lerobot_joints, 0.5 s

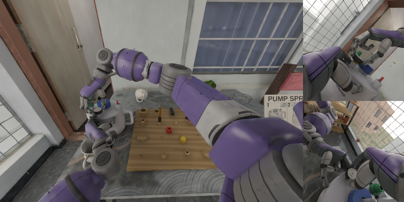R joints 129 39 -84 60 122 -84 -65, 614 -188 177, -1 -1 -100, 5 100 -1, 30, tips 15 25 124, 24 71 125, 6 70 125, -10 40 62. L joints 86 2 -80 91 -38 -66 160, 594 -201 132, 61 -79 -13, -79 -58 -20, 42, tips 15 -8 125, 15 -86 125, 6 -44 74, -10 -40 66. Torso joints 288. Base. Head -48 31. Camera 181 -67 443, 58 -64 -51, -74 -67 0
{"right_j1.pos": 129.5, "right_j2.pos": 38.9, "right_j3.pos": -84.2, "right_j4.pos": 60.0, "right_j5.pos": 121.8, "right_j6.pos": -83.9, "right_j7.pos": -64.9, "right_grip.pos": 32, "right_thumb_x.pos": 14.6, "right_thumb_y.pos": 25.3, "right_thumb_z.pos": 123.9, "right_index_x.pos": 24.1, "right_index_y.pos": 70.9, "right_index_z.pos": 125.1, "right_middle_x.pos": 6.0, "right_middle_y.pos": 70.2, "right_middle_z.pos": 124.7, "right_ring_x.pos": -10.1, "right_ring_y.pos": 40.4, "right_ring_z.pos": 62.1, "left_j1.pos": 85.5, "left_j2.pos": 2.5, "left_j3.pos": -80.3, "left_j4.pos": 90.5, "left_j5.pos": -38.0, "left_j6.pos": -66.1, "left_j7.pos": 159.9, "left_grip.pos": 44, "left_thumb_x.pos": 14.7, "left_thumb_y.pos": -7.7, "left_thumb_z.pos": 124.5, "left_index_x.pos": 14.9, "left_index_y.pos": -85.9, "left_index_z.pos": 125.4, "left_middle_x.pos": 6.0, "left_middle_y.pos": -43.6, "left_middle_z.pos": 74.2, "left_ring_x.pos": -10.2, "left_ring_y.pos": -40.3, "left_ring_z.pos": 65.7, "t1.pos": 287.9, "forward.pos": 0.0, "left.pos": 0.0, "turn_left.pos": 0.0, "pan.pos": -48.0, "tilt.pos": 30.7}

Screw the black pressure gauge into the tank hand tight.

{"right_j1.pos": 139.8, "right_j2.pos": 52.2, "right_j3.pos": -98.3, "right_j4.pos": 93.6, "right_j5.pos": 92.3, "right_j6.pos": -56.6, "right_j7.pos": 11.5, "right_grip.pos": 16, "right_thumb_x.pos": 16.2, "right_thumb_y.pos": 42.8, "right_thumb_z.pos": 119.0, "right_index_x.pos": 22.8, "right_index_y.pos": 61.1, "right_index_z.pos": 123.2, "right_middle_x.pos": 6.4, "right_middle_y.pos": 60.4, "right_middle_z.pos": 121.7, "right_ring_x.pos": -10.1, "right_ring_y.pos": 41.4, "right_ring_z.pos": 57.5, "left_j1.pos": 85.4, "left_j2.pos": 2.4, "left_j3.pos": -80.0, "left_j4.pos": 90.5, "left_j5.pos": -37.5, "left_j6.pos": -66.1, "left_j7.pos": 159.8, "left_grip.pos": 42, "left_thumb_x.pos": 14.6, "left_thumb_y.pos": -7.8, "left_thumb_z.pos": 124.5, "left_index_x.pos": 12.3, "left_index_y.pos": -82.9, "left_index_z.pos": 124.9, "left_middle_x.pos": 6.0, "left_middle_y.pos": -43.6, "left_middle_z.pos": 74.3, "left_ring_x.pos": -10.2, "left_ring_y.pos": -40.2, "left_ring_z.pos": 65.8, "t1.pos": 286.7, "forward.pos": 0.1, "left.pos": 0.0, "turn_left.pos": 0.0, "pan.pos": -47.9, "tilt.pos": 30.7}
